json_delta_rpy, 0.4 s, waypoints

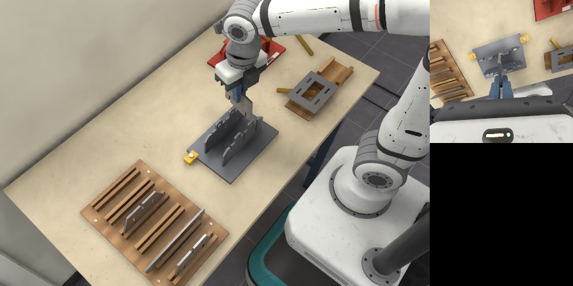R 406 102 212, 0 0 -100, -23 -97 0, 5. Camera 71 586 928, 35 -41 -85, -76 -64 0

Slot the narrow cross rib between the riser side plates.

{"arm": {"position": {"x": 4.5, "y": -49.7, "z": -40.6}, "rotation": {"roll": -0.2, "pitch": -0.3, "yaw": 12.1}, "grip": 0.00}}
